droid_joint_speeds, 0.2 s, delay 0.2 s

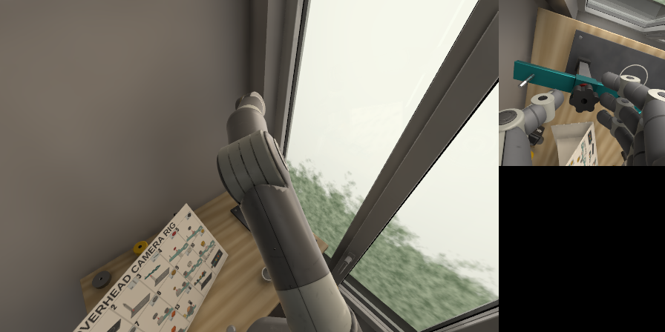R joints -43 42 -42 74 1 89 96, 670 199 262, 0 -1 -100, -51 -86 0, 49, tips 0 -37 176, 30 34 178, 0 35 178, -30 34 178. Torso joints 734. Base. Camera 25 162 832, 76 5 -65, 7 -100 0

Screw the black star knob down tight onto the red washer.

[0.28, -0.15, 0.51, 0.06, -0.30, -0.15, -1.83, 0.67, 0.000, 0.000, 0.000, 0.000, 0.000, 0.000, 0.000, 0.000, 0.000, 0.000, 0.000, 0.000, 0.001, 0.000, 0.000, 0.00]
